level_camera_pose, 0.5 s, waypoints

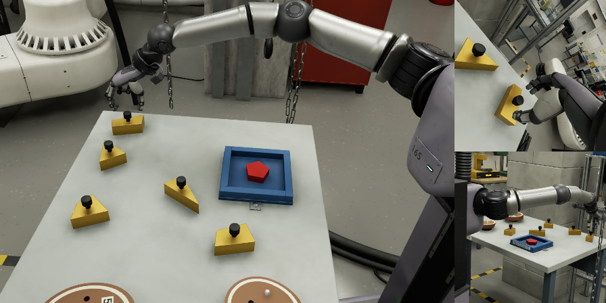R -229 563 861, 0 100 0, -100 0 3, 48, tips 13 9 105, 20 70 105, 5 70 105, -8 34 56. Base. Camera 637, 2 63 78, 100 -4 0
R443641465500600500400500503048t500500500i500500500m500500500r500500500 B500500500

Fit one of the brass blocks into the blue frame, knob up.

R442648465500600500400500503016t500517500i500482500m500480500
